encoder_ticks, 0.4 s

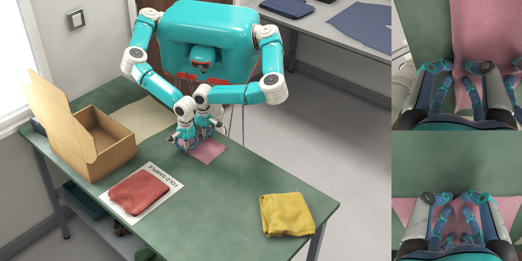R joints 92 9 -94 67 -85 70 54, 457 46 14, 2 -1 -100, -93 -36 -2, 25, tips 0 -18 123, 17 0 123, 0 21 124, -21 0 124. L joints 80 37 -89 113 -102 75 115, 355 88 14, 0 0 -100, 93 36 0, 26, tips 0 21 124, 18 0 123, 0 -18 123, -22 0 124. Torso joints 412. Base. Camera 1713 574 1257, -71 -27 -64, -34 94 -3
3098,2155,973,2814,1083,2839,2659,25,0,-18,123,17,0,123,0,21,124,-21,0,124,2963,2465,1039,3334,889,2899,3359,26,0,21,124,18,0,123,0,-18,123,-22,0,124,412,0,0,2048

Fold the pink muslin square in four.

3094,2155,971,2814,1080,2836,2660,11,0,-10,123,9,0,123,0,13,123,-12,0,123,2960,2461,1038,3322,894,2898,3349,19,0,21,124,10,0,123,0,-10,123,-20,0,123,412,0,0,2048
